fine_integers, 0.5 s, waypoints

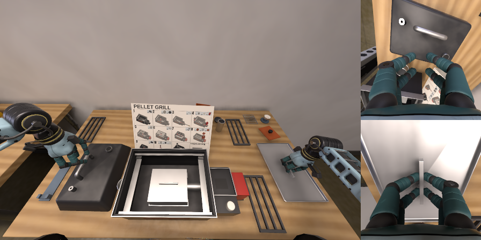R 393 -568 22, 1 0 -100, 1 100 0, 2, tips 19 -8 131, 19 10 131, -19 11 131, -19 -8 131. L 351 389 216, -1 0 -100, 97 25 -1, 19, tips 19 18 131, 19 -17 131, -19 -18 131, -19 18 131. Base. Head 0 47. Camera 132 -1 666, 68 0 -73, 0 -100 0
39277,-56831,2158,125,31365,1,193,1866,-783,13064,1857,1029,13104,-1857,1054,13069,-1857,-764,13079,35086,38932,21594,-19166,-24853,90,1874,1864,1758,13088,1857,-1736,13093,-1857,-1750,13125,-1857,1770,13124,0,0,0,9,8198

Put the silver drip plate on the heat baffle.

39323,-55166,9952,-693,31367,-7,0,1866,727,12263,1857,-1392,11753,-1857,-1244,11770,-1857,1444,11766,35088,38912,21596,-19174,-24864,84,1919,1863,1820,13116,1857,-1720,13149,-1857,-1730,13135,-1857,1852,13124,10,14,2,5,8198
